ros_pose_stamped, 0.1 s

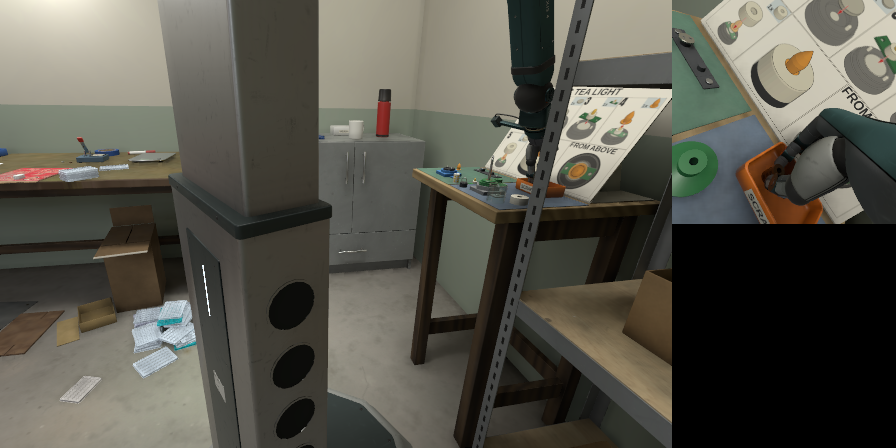R 685 -59 832, 0 0 -100, 99 -12 0, 4, tips 15 34 124, 16 59 125, 7 45 63. Base. Camera -270 -431 1034, 58 73 -36, 79 -61 2
pose: {position: {x: 0.6852, y: -0.0587, z: 0.8325}, orientation: {x: -0.747, y: -0.665, z: 0.002, w: 0.001}}
gripper: {position: 0.0037}
thumb: {thumb_x: 0.0152, thumb_y: 0.0335, thumb_z: 0.1240}
index: {index_x: 0.0157, index_y: 0.0591, index_z: 0.1253}
middle: {middle_x: 0.0067, middle_y: 0.0453, middle_z: 0.0625}
base: {forward: 0.0000, left: 0.0000, turn_left: 0.000}

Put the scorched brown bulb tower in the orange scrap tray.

pose: {position: {x: 0.6850, y: -0.0587, z: 0.8321}, orientation: {x: -0.748, y: -0.664, z: 0.003, w: -0.001}}
gripper: {position: 0.0000}
thumb: {thumb_x: 0.0172, thumb_y: 0.0436, thumb_z: 0.1220}
index: {index_x: 0.0168, index_y: 0.0494, index_z: 0.1223}
middle: {middle_x: 0.0067, middle_y: 0.0453, middle_z: 0.0624}
